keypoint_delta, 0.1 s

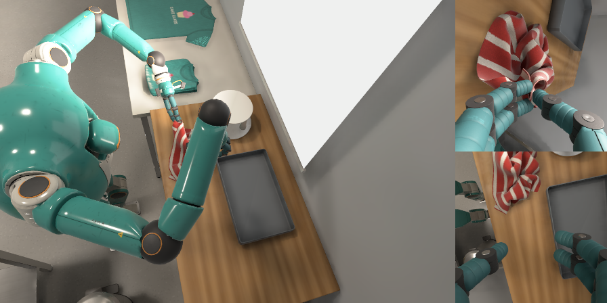R 25 751 409, -1 99 14, 99 0 12, 52, tips 0 -35 145, 12 34 147, -12 33 146. L -103 959 668, 37 58 -73, 27 -82 -51, 0, tips 0 10 146, 12 -7 148, -12 -4 146. Base. Camera 1059, 10 87 48, 99 -11 0

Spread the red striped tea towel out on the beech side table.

R500500500496500499504500501t500500500i500500500m500500500 Lt500469480i500527485m500522488 B500500500
